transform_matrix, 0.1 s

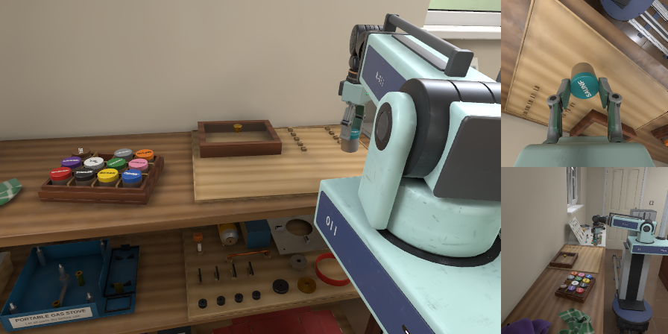R -93 -446 147, -1 1 -100, 85 53 -1, 46. Base. Camera 378 285 487, -23 -84 -49, -97 24 4
matrix: -0.526 0.850 -0.011 -0.093 0.850 0.526 0.006 -0.446 0.011 -0.006 -1.000 0.147; gripper: 0.046
base: 0.000 0.000 0.000

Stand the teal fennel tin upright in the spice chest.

matrix: -0.526 0.850 -0.003 -0.018 0.850 0.526 0.003 -0.469 0.005 -0.001 -1.000 0.146; gripper: 0.036
